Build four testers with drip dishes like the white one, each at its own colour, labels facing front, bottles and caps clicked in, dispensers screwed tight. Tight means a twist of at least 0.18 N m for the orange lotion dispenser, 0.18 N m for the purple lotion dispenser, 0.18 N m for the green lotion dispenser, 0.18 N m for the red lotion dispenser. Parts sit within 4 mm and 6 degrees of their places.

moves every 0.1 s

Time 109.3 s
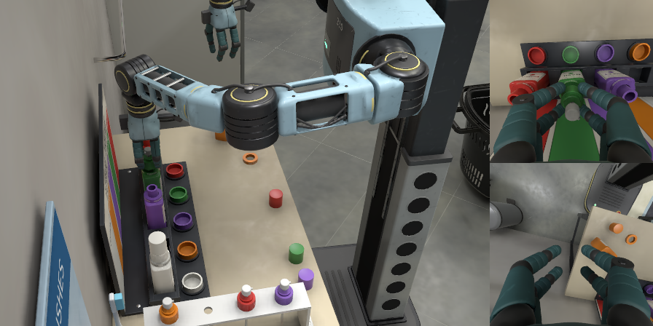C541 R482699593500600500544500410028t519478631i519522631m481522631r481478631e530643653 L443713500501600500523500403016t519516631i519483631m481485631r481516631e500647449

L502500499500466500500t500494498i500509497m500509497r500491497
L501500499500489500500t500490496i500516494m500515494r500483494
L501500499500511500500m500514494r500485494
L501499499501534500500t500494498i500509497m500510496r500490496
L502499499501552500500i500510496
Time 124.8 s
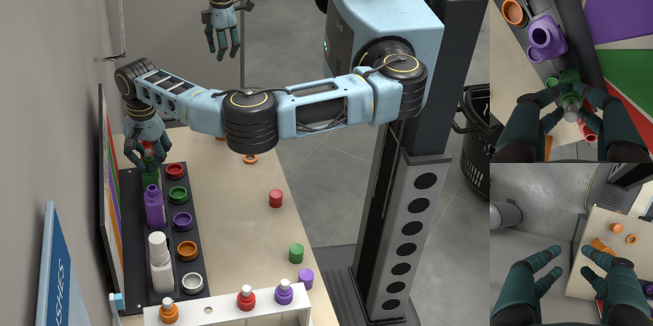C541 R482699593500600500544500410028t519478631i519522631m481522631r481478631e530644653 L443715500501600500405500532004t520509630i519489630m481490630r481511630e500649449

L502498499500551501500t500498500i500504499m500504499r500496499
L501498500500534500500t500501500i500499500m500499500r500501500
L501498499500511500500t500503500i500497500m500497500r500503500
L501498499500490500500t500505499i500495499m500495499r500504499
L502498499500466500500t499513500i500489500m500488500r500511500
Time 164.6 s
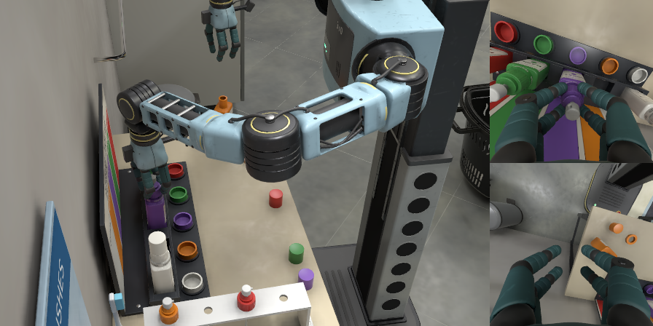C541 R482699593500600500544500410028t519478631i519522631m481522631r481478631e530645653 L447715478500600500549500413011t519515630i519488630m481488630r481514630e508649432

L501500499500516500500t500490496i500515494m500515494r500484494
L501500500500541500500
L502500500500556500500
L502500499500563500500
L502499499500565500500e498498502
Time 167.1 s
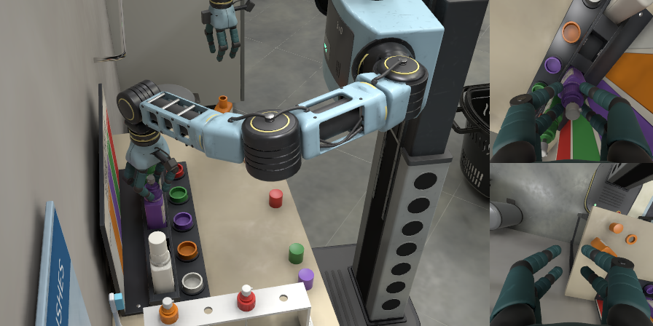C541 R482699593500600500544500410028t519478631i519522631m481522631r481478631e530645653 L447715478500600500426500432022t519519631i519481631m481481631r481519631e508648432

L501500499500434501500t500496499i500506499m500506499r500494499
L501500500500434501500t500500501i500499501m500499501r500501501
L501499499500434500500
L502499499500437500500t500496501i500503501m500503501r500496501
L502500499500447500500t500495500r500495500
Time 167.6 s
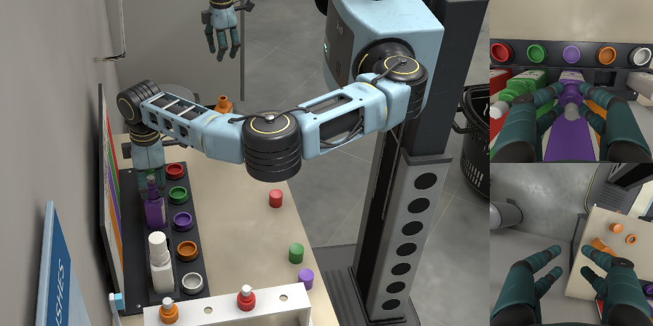C541 R482699593500600500544500410028t519478631i519522631m481522631r481478631e530645653 L447715478500600499529499404017t519516632i519483631m481483631r481516632e508649432

L502500500500460500500t500494500i500505500m500505500r500494500
L501500500501477500500t500495500i500506500m500506500r500499500
Lt500497499i500505498m500505498r500495498
Lt500494497i500510496m500510496r500488495
Lt500490495i500515493m500515493r500482492
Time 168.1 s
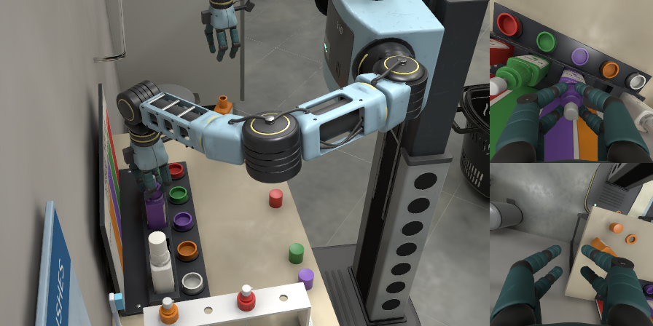C541 R482699593500600500544500410028t519478631i519522631m481522631r481478631e530645653 L447715478500600500555500416008t519512631i519488631m481487631r481512631e508649432

hold
L501499499500503500500t500490496i500515493m500515493r500484493
L502499499500513500500
L502499500500526500500i500515493
L501499500500543500500t499495498i500510496m500510496r500490496
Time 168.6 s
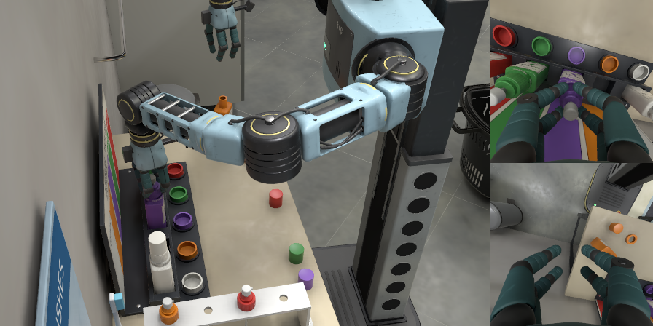C541 R482699593500600500544500410028t519478631i519522631m481522631r481478631e530645653 L447715478500600500542500409005t519509630i519488630m481489630r481510630e508649432

L501499500500555500500i500511495m500511496r500489495
L501499499500563500500
L502499500500565500500t499494497i500512495m500511495r500488494
L502499499500566500500t499494497i500513494m500511495r500486494
L502499499500491500500t499494497i500515494m500510495r500484493
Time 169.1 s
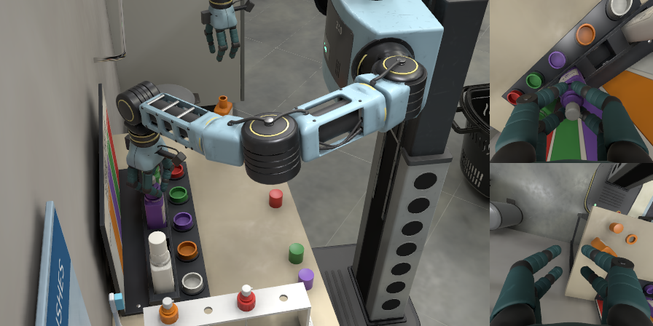C541 R482699593500600500544500410028t519478631i519522631m481522631r481478631e530645653 L447715478501600500447500415003t522506629i519488631m481496628r481510630e508650432

Lr500486494
hold
hold
L500499500
L500499500500501500500
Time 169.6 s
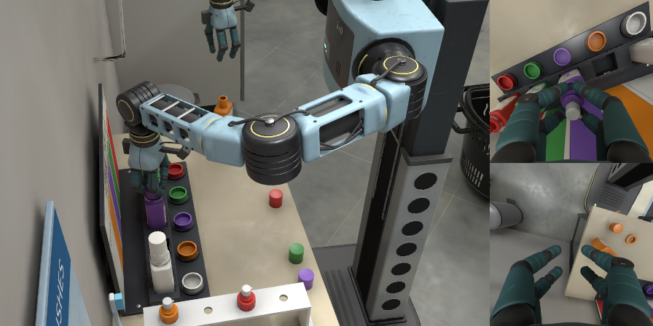C541 R482699593500600500544500410028t519478631i519522631m481522631r481478631e530645653 L447715478501600500478500403003t521508629i519489630m481494628r481508630e508650432

L501499500500508501500t497496499i500510496m500504498r500492496
L501498500500515501500
L501498500500520501500
L501498500500522500500
L501499500500522500500
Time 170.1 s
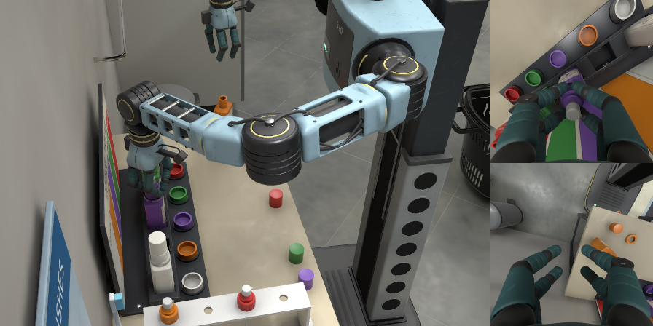C541 R482699593500600500544500410028t519478631i519522631m481522631r481478631e530645653 L447715478500600500457500410003t521508629i519488631m481494629r481509630e508650432

L501499500500521500500i500512495m500506497r500489495
L502499500500498500500t497495498i500514494m500506497r500487494
L502499499t497496498
hold
hold
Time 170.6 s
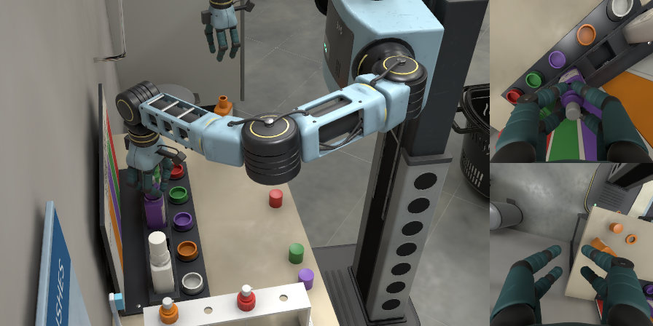C541 R482699593500600500544500410028t519478631i519522631m481522631r481478631e530645653 L447715478501600500453500412003t522507629i519488631m481495628r481509630e508650432

hold
L501499500500496501500m500507496r500487494
L501499500500491501500t498494497i500515493m500508496r500486493
L502499500500488501500t498501499i500507496m500499499r500495497
L502499499500489501500t498516502i500490500m500483502r500513501
Lt498525502i500478501m500472503r500526502
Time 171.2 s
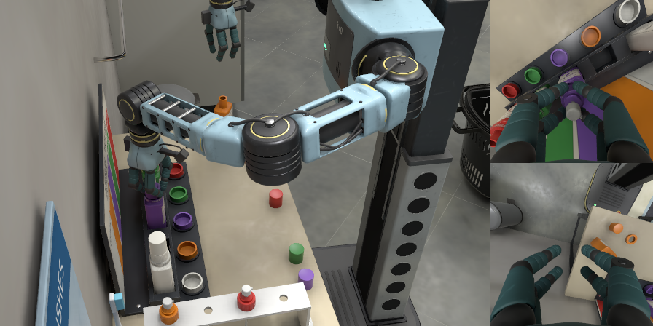C541 R482699593500600500544500410028t519478631i519522631m481522631r481478631e530645653 L447715478500600500464500407007t521511630i519488630m481492628r481510630e508650432

L501500499500497500500t498526501i500475501m500471502r500528501
Lt497522500i500483501m500482501r500524500
L501502499500501500500t497515499i500492500r500518498
L501501499500506500500t499502500r500504499
L501501500500513500500t500496500r500497500
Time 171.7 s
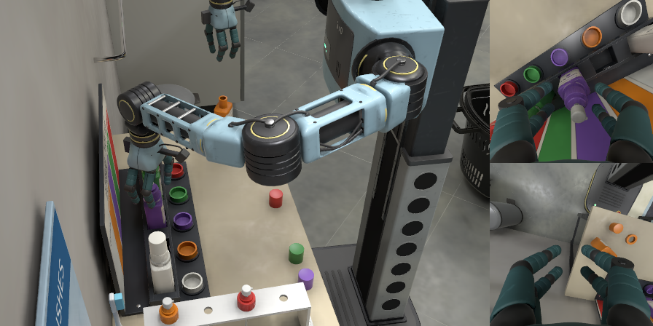C541 R482699593500600500544500410028t519478631i519522631m481522631r481478631e530645653 L447716478500600500465500406060t518541631i519465631m481465631r481541630e508650432

L501501500500525500500
L502502500500535500500t500497500
L502502499500542500500
L502502499500544500500r500499500
L501502499500544500500
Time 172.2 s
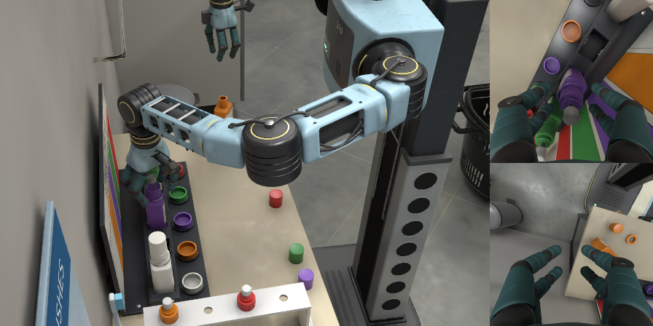C541 R482699593500600500544500410028t519478631i519522631m481522631r481478631e530645653 L447716478500600500427500432055t518536631i519465631m481465631r481536631e508651432

L501502499500542500500
L501502500500534500500
L501502500500524501500
L501507500500513501500
L501513499i500501500m500501500
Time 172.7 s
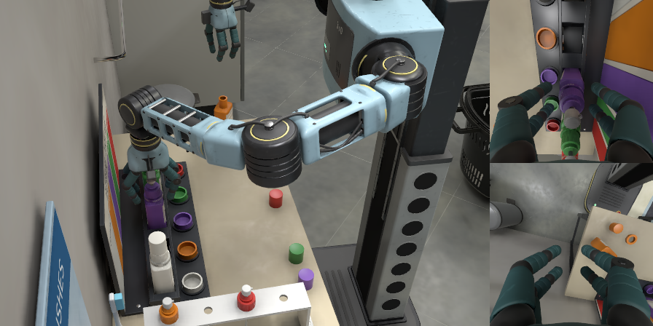C541 R482699593500600500544500410028t519478631i519522631m481522631r481478631e530645653 L447718478500600500402500481055t518536631i519465631m481465631r481536631e508652432

L501516499t500491499i500514498m500514498r500486498
L501514499500500500500t500495500i500505500m500505500r500495500
L501509500t500488500i500512500m500512500r500488500
L501505500t500489501i500504501m500504501r500491501
Li500504500m500505500r500496500
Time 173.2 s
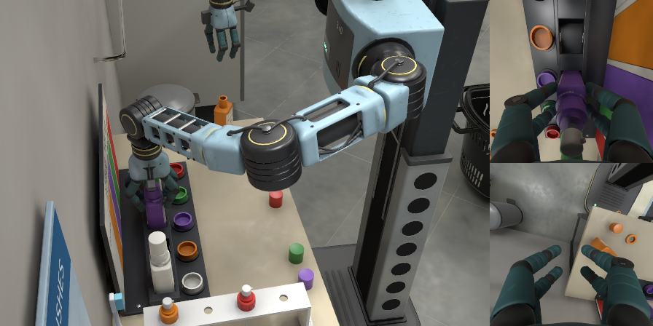C541 R482699593500600500544500410028t519478631i519522631m481522631r481478631e530645653 L447724478500600500402500482036t518525631i519474631m481475631r481525631e508654433

Lt500495498i500512497m500511497r500491498
Lt500483493i500532487m500531487r500473489
Lt500472486i500546474m500545474r500458476
Lt500469484i500547470m500546471r500455471
Li500546471r500455472
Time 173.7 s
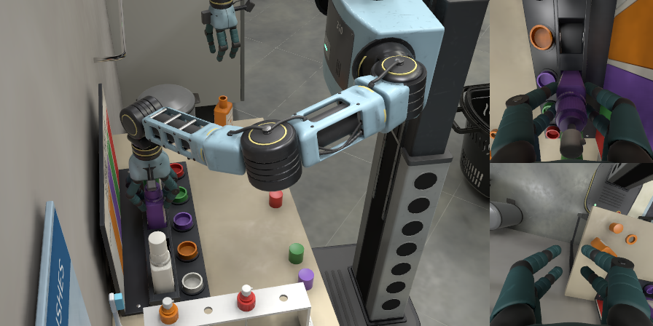C541 R482699593500600500544500410028t519478631i519522631m481522631r481478631e530645653 L447724478500600500402500482032t519523630i519476631m481477631r481523630e508654433

L501502499t500470485
L501504499
L501506499
L501508499
L501511499
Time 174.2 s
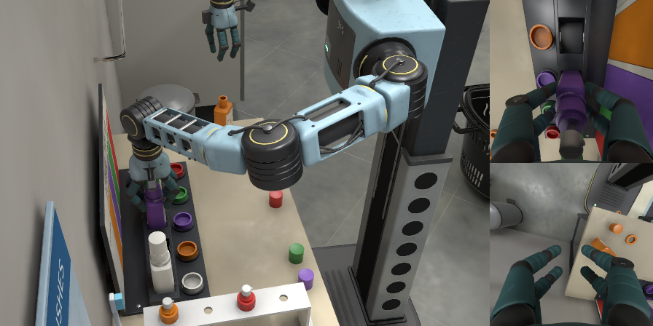C541 R482699593500600500544500410028t519478631i519522631m481522631r481478631e530644653 L447724478499600500402499482031t519523630i519476631m481477631r481523630e508655433

L501513499
L501515498
L502517499
L502519499
L501521499
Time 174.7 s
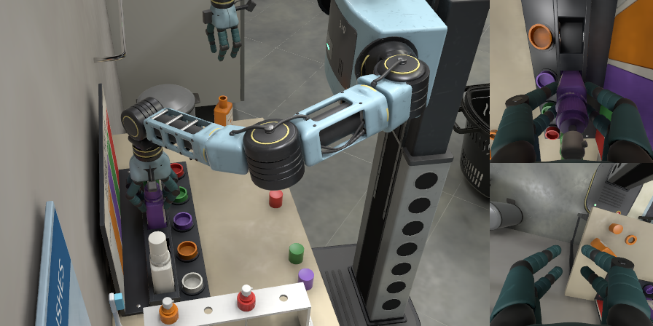C541 R483699593499600500544500410028t519478631i519522631m481522631r481478631e530644652 L447724478499600500402499482031t519524630i519477630m481478630r481524630e508655433

L499501499
L500501499
hold
hold
hold
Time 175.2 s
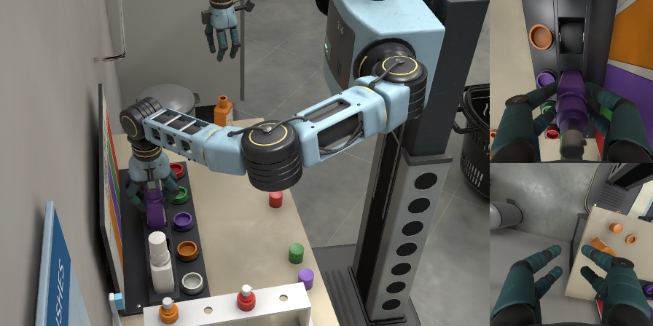C541 R482699593500600500544500410028t519478631i519522631m481522631r481478631e530645653 L447724478500600500402500482031t519524629i519476630m481478630r481524630e508655433

hold
L502503499t499481493i500530487m500529487r500470487
Lt500497500i500506499m500505499r500495499
Lt500502500i500498500m500498500r500502500
L501502499t500503500i500496500m500496500r500503500
L501501499t500504500i500496500m500496500r500504500
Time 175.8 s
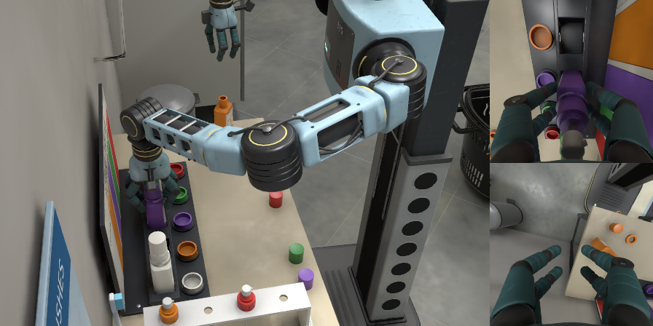C541 R482699593500600500544500410028t519478631i519522631m481522631r481478631e530645653 L447725478499600500402499482037t519527630i519474631m481475630r481527631e508655433

L501498499
L502489500t500501500r500502500
L502478500t500501500i500498500m500497500r500502500
L502463499i500498500m500497500
L503451497t499502501m500497501
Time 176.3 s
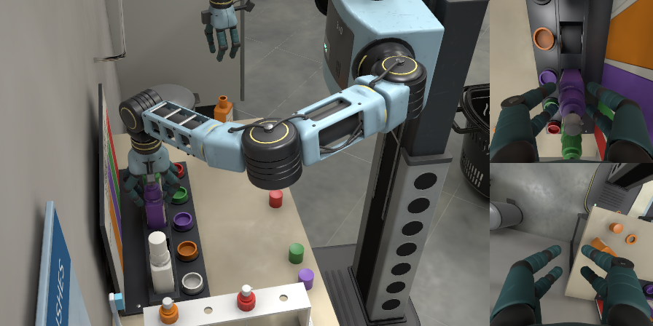C541 R482699593500600500544500410028t519478631i519522631m481522631r481478631e530645653 L447718478499600500402499482043t519529630i519470630m481471630r481530630e508652432

L508446490i500498501r500501501
L515447481t499496501i500504501m500504501r500496501
L526455466m500505500
L536465453t500495500i500505500m500505500r500495500
L543476444t500495500i500506500m500506500r500494500
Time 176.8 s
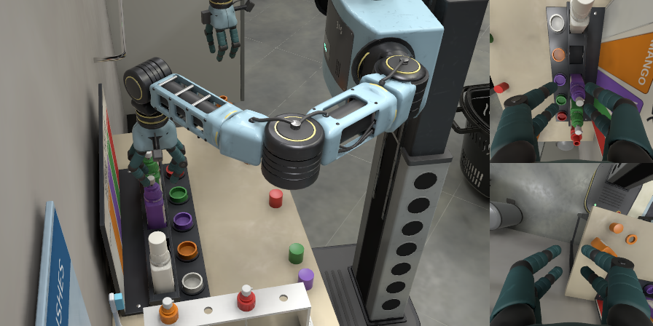C541 R482699593500600500544500410028t519478631i519522631m481522631r481478631e530645653 L453697470499600500402499482038t518527631i519473631m481473631r481527631e517644421

L545484441t500496500i500506499m500506499r500494499
L546491440t500486496i500522493m500522493r500478493
L546497440t500494499i500509498m500509498r500491498
L546502440t500502501i500497501m500497501r500503501
R501500500 L546507440499499498500m500490503
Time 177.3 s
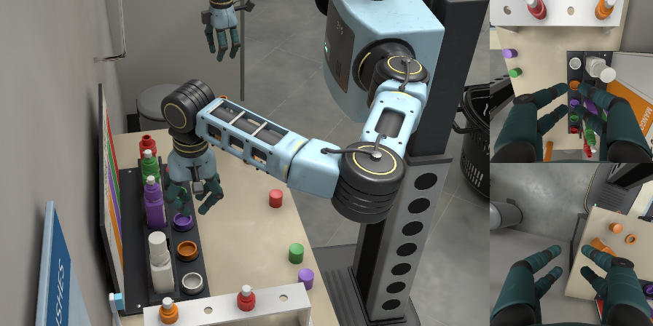C541 R482699592500600500544500410028t519478631i519522631m481522631r481478631e530645653 L473692443498600500402498482013t518516629i519487628m481488628r481512628e543644405

L546510440
L545513441
L541515445
L536518453
L526521467
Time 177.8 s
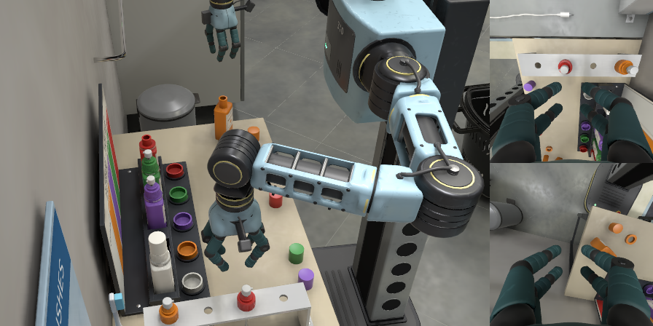C541 R482699592500600500544500410028t519478631i519522631m481522631r481478631e530644653 L492697416500600500402500481028t518522631i519478631m481479631r481522631e569646401

L516522481
L507519492
L503514498
L501508500
hold
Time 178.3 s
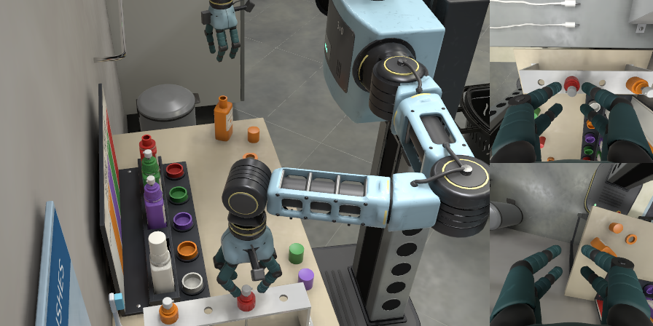C541 R482699592500600500544500410028t519478631i519522631m481522631r481478631e530644653 L497705409500600500402500481028t518522631i519478631m481478631r481522631e573647402

hold
hold
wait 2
L500499502
hold
hold
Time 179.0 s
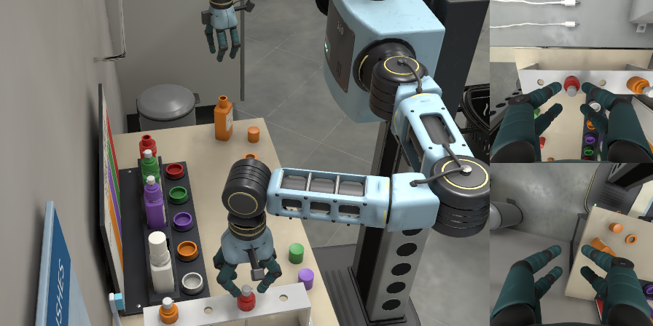C541 R482699592500600500544500410028t519478631i519522631m481522631r481478631e530644653 L497706410500600499402500481028t518522631i519478631m481478631r481522631e573647402

L501500501
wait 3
L501505500
L501512501
L501524501
L501531501t500499500
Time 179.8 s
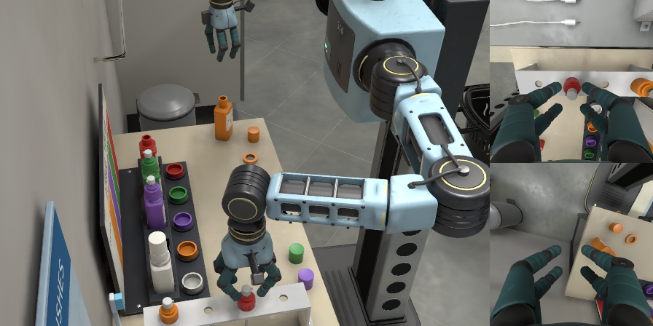C541 R482699592500600500544500410028t519478631i519522631m481522631r481478631e530644653 L497710410500600500402500481028t518522631i519478631m481478631r481522631e573647402

L501529500t500496499i500505499m500505499r500495499
L501521500t500495500i500504500m500504500r500496500
L501511500t500495500i500504500m500504500r500496500
Lt500496500i500504500m500504500r500496500
Lt500495500i500504500m500504500r500496500
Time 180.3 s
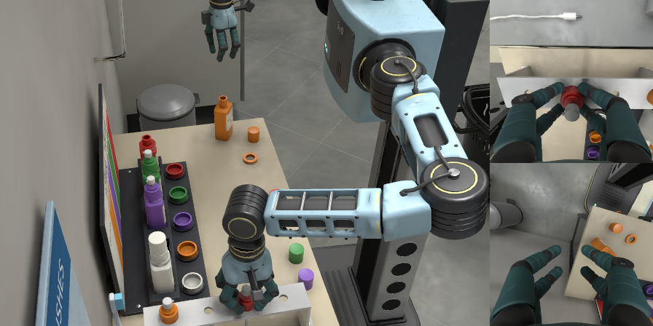C541 R482699592500600500544500410028t519478631i519522631m481522631r481478631e530644653 L497719410500600499402500481019t518517631i519482631m481482631r481518631e571648401

L501500501t500495500i500504500m500504500r500496500
Lt500495500i500504500m500504500r500496500
Lt501500500i500504500m500499500r500496500
Lt500498499i500502499m500502499r500498499
L501499500t500494498i500508497m500508497r500493497
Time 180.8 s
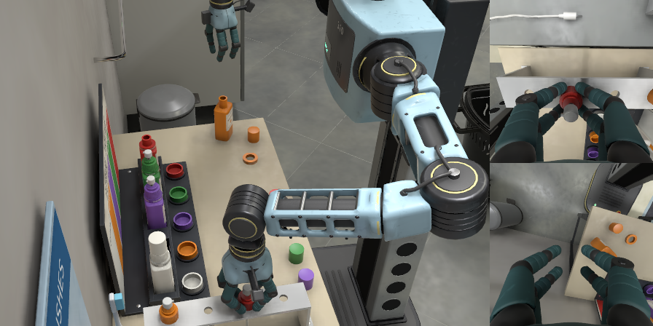C541 R482699592500600500544500410028t519478631i519522631m481522631r481478631e530644653 L497719410500600499402500481011t519513631i519486631m481485631r481514631e571648401

L501494500t500490496i500513494m500515494r500487494
L501487500t500490495i500515493m500516493r500485493
L501476501t500491496m500515494
L501467501m500513495
L501459500t499493497r500487495
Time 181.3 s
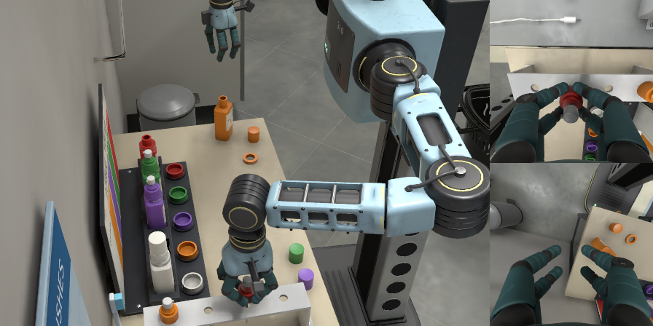C541 R482699592500600500544500410028t519478631i519522631m481522631r481478631e530644653 L497712410500600499402500481004t520509630i519489630m481489630r481511630e573647402

L501456500i500513495
L501457501
L499460503501499500500
L495465512501495500500
L488471523500489500500
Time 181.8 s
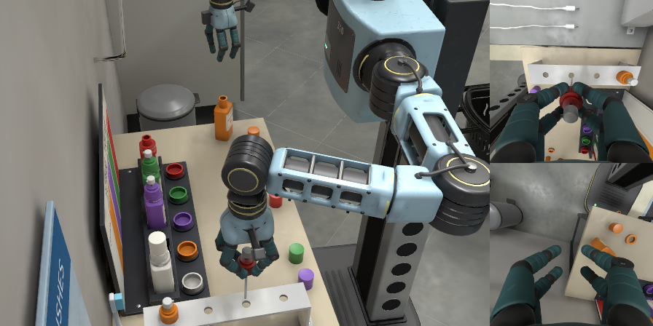C541 R482699592500600500544500410028t519478631i519522631m481522631r481478631e530644653 L497695410499600500402499480004t519509630i519489630m481489630r481511630e572646401

L479477540500481500500
Re500501500 L471481554500474500500e454494500
L467485564500470500500e446490504
L465486568500468500500
L465489570501467500500
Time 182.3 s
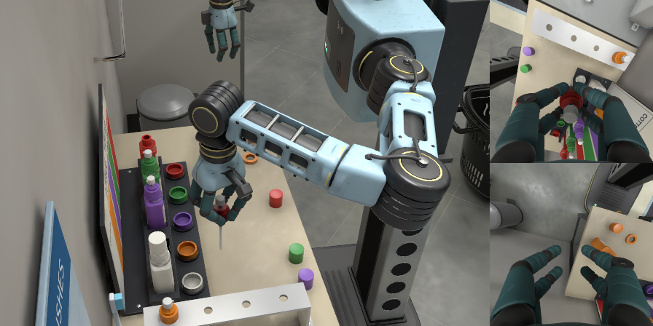C541 R482699592500600500544500410028t519478631i519522631m481522631r481478631e530645653 L484685435500600499418499443004t519509630i519489630m481489630r481511630e552643403

L464491570501467500500
L464493570501467501500
L464495570501467501500
L464496570501467501500e442489541
L464497570501467501500e446487547
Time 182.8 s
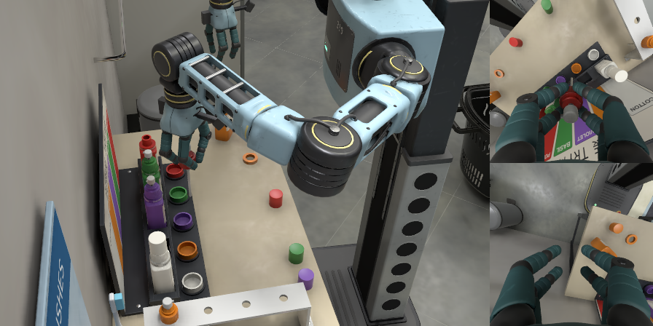C541 R482699592500600500544500410028t519478631i519522631m481522631r481478631e530645653 L467682467501600499457500410004t519509630i519489630m481489630r481511630e523638416

L464498570501467501500e450489553
L464499570501467501500i501513494m501513494r501488494
L464501569501467501500
L464502569501467502500i501513494m501513494r501487494
L465503567501468502500i501513494m501513494r501488494
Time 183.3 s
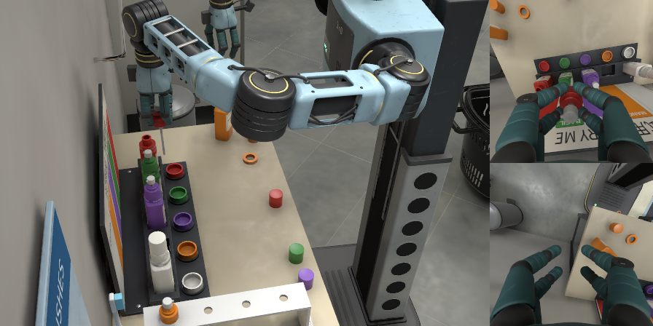C541 R482699593500600500544500410028t519478631i519522631m481522631r481478631e530645653 L451681499501600499508499400004t519509630i519489630m481489630r481511630e503635444

L467504564501469502500i501513494m501513494r501488494
L473507552501475502500i501513494m501513494r501488494
L480509538500481502500t498493497i501513494m501513494r501488494
L489512520500489502500i502513494m502513494r502488494
L495513507i502513494m502513494r502488495
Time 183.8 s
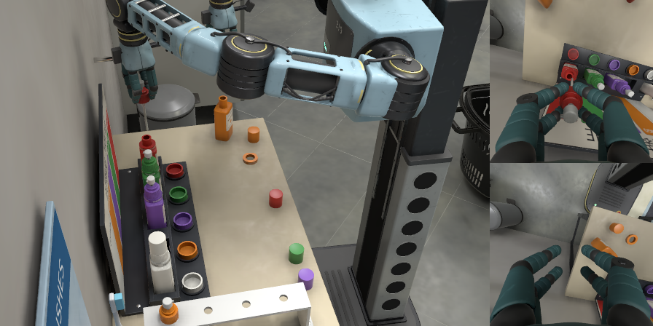C541 R482699593500600500544500410028t519478631i519522631m481522631r481478631e530645653 L439685521501600499543499410004t519509630i519489630m481489630r481511629e497636472

L499511500i502513494m502513494r502488495
L500506499501500501500t499495498i502510495m502510495r502490496
L501502499t499496499i502508497m502508497r502492497
Li502508497m502508497r502492497
Li502508497m502508497r502492497
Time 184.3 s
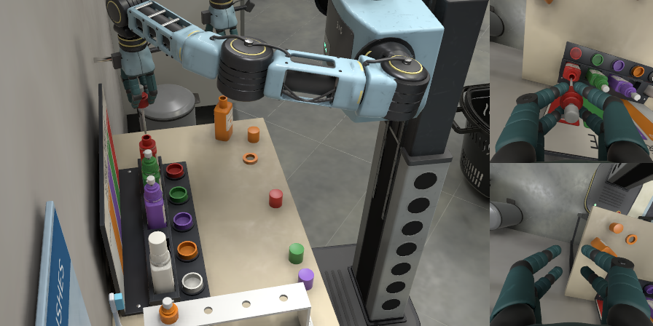C541 R482699593500600500544500410028t519478631i519522631m481522631r481478631e530645653 L439688521500600500544500410005t519510630i519489630m481489630r481512630e497637472

Li502508497m502508497r502492497
Li502508497m502508497r502492497
Li502508497m502508497r502492497
Li502508497m502508497r502492497
L502500498i502508497m502508497r502491497
Li502508497m502508497r502491497
L502500497i502508497m502508497r502491497
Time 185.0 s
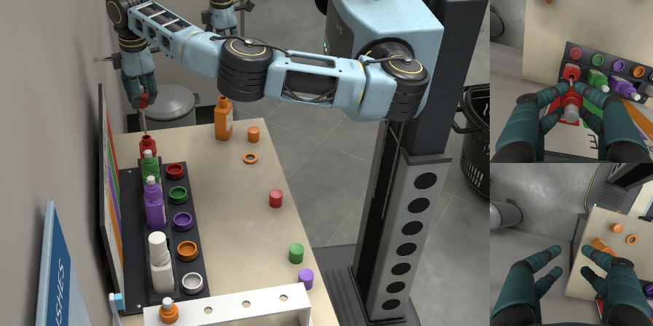C541 R482699593500600500544500410028t519478631i519522631m481522631r481478631e530645653 L439688521500600500543500410006t519510630i519489630m481489630r481512630e497638471

L502499498i502508496m502508496r502492496
Li502508496m502508496r502492496
L502499499i502508496m502508496r502492496
Li502508497m502508497r502492497
L502501499i502508497m502508497r502492497
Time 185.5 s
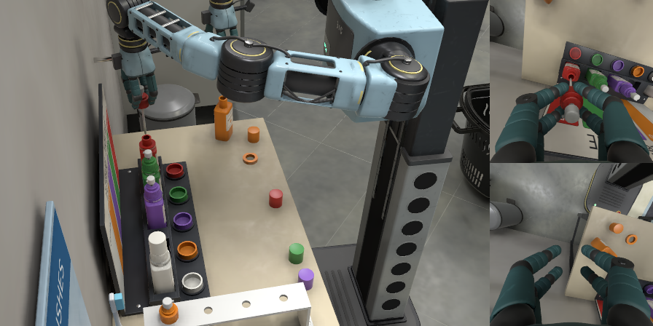C541 R482699593500600500544500410028t519478631i519522631m481522631r481478631e530645653 L439688521500600500543500410005t519510630i519489630m481489630r481512630e497637471

L502505499t499495498i502508497m502508497r502491497
L502514499i502508497m502508497r502491497
L501527499i502508497m502508497r502491497
L501539499i502508497m502508497r502492496
L501545499500500500500i502508497m502508497r502492496
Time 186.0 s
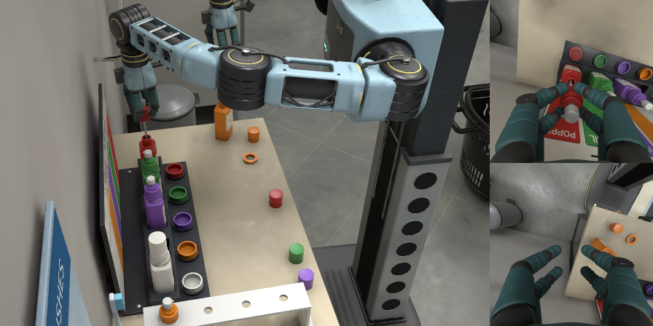C541 R482699593500600500544500410028t519478631i519522631m481522631r481478631e530645653 L439699521500600500544500410006t519510630i519488630m481489630r481511630e497642470

L502542499i502509497m502509497r502491496
L502532499t499494498i502511496m502511496r502489496
L502519499t499492497i502512495m502512495r502488495
L502508499t499494497i502510495m502510495r502489495
L502502499500500500500t499495498i502508497m502508497r502492497
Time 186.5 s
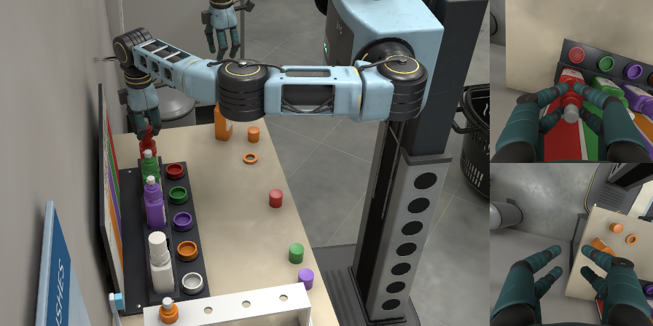C541 R482699593500600500544500410028t519478631i519522631m481522631r481478631e530645653 L439710521500600500544500410005t519510630i519489630m481489630r481511630e496648471

Li502508497m502508497r502492497
Li503508497m503508497r503492497
Li503508496m503508496r503492496
Li503508496m503508496r503492496
L501501499i503508496m503508496r503492496
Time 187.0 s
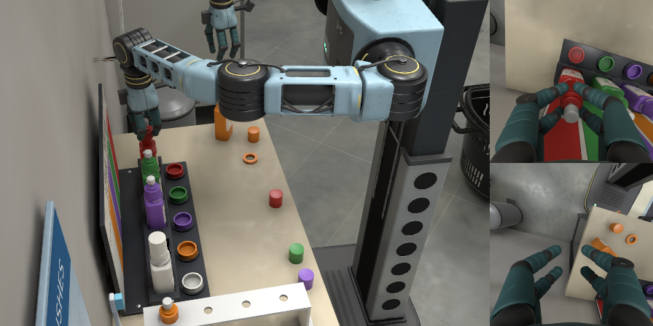C541 R482699593500600500544500410028t519478631i519522631m481522631r481478631e530645653 L439710521500600499544499410005t519510630i519489630m481489630r481511630e496648471

L501502499i503508497m503508497r503492497
L501504499i503508497m503508497r503492497
L501504499i503508497m503508497r503492497
L501504499i503508497m503508497r503492497
L502504499i503508497m503508497r503492497
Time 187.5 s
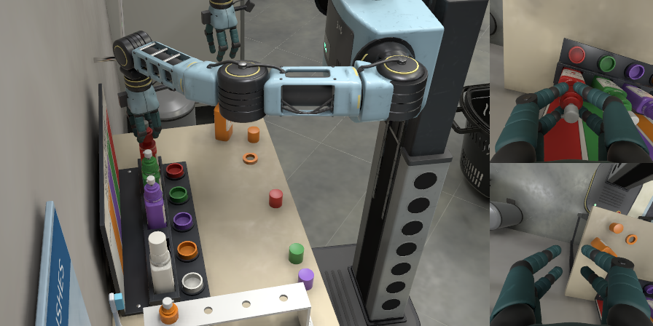C541 R482699593500600500544500410028t519478631i519522631m481522631r481478631e530645653 L439712521500600499544499410005t519510630i519488630m481489630r481511630e497649471

L502504499i503508497m503508497r503492497
L502504499i503508497m503508497r503492497
L501504499i503508497m503508497r503492497
L501503499i503508497m503508497r503492497
L501502499i503508497m503508497r503491497
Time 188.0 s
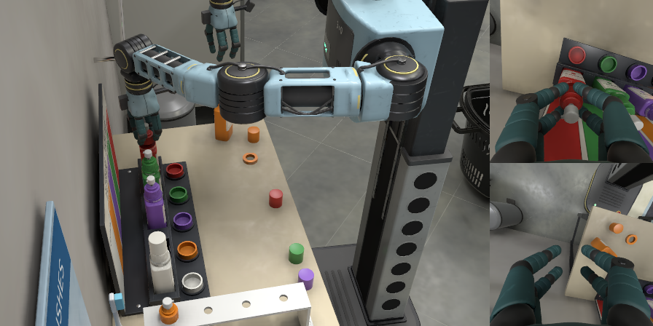C541 R482699593500600500544500410028t519478631i519522631m481522631r481478631e530645653 L439714521501600499544499410005t519510630i519489630m481489630r481511630e497650471

Li503509497m503509497r503491497
L501499499t499493497i503511495m503512495r503488495
Li503512495m503512495r503488495
Li503511495m503512495r503488495
Li503511495m503512495r503488495
Li503511495m503512495r503488494
Li503511495m503512495r503488494
Li503511495m503512495r503488494
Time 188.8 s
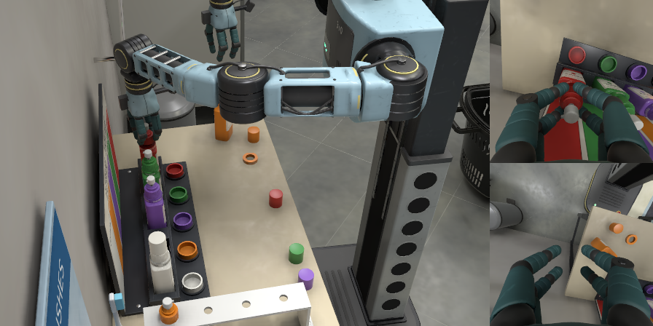C541 R482699593500600500544500410028t519478631i519522631m481522631r481478631e530645653 L439714521500600499544499410004t519510630i519489630m481489630r481511630e497650471

L502499499500506500500i503511495m503512495r503488495
L503498499500515500500t499494498i503509496m503510496r503490496
L503498499500532500500t499496498i503507497m503508497r503492497
L502498499500549500500i503507497m503508497r503492497
L502498499501561500500t499495498i503508497m503509497r503491496
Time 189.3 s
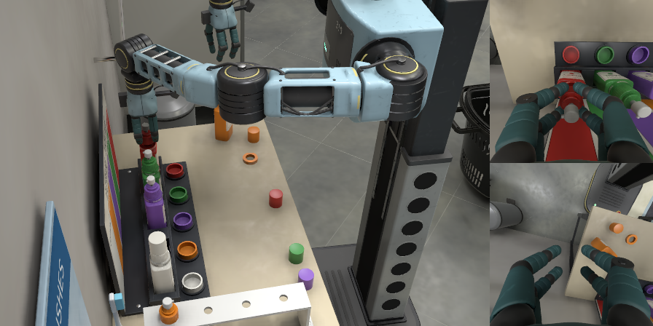C541 R482699593500600500544500410028t519478631i519522631m481522631r481478631e530645653 L439714521500600499519499402005t519510630i519489630m481489630r481511630e497650471

L502498499501565500500t499494497i503510496m503510496r503489495
L502498499500566500500t499492497i503512495m503512495r503487494
L502499500500566500500i503512495m503513494r503487494
L502499500500566500500i503512495m503513494r503487494
L502499500500566500500i503512495m503513494r503487494
